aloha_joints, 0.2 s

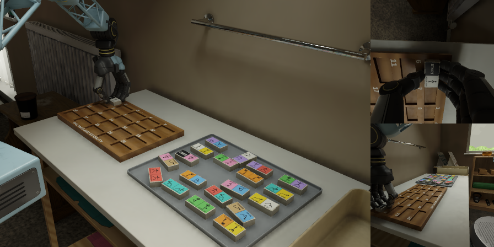R joints -30 67 -10 57 8 55 37, 871 374 807, 4 -2 -100, 96 -26 5, 32, tips 0 -29 175, 30 26 178, 0 26 178, -30 26 178. Torso joints 504. Camera -145 -607 1365, 76 47 -44, 53 -85 1
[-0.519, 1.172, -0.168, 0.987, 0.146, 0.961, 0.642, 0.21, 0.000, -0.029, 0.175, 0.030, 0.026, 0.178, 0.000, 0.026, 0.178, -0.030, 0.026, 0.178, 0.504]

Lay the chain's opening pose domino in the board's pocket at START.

[-0.520, 1.171, -0.169, 0.987, 0.146, 0.962, 0.642, 0.21, 0.000, -0.029, 0.175, 0.030, 0.026, 0.178, 0.000, 0.027, 0.178, -0.030, 0.027, 0.178, 0.504]
